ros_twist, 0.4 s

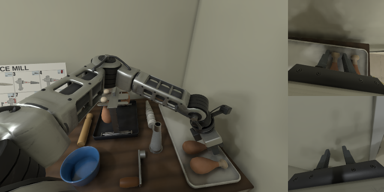R 198 -230 512, 77 -46 -43, -59 -77 -25, 40. L 478 5 27, 31 -39 -87, -79 -62 0, 40. Base. Head 36 32. Camera 112 53 412, 69 50 -53, 59 -81 0

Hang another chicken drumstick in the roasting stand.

right_twist: {linear: {x: 0.000, y: 0.000, z: 0.000}, angular: {x: 0.00, y: 0.00, z: 0.00}}
right_gripper: {position: 0.040}
left_twist: {linear: {x: 0.000, y: -0.002, z: -0.003}, angular: {x: 0.00, y: 0.00, z: 0.00}}
left_gripper: {position: 0.022}
cmd_vel: {linear: {x: 0.000, y: 0.000}, angular: {z: 0.000}}
head: {pan: 0.00, tilt: 0.00}
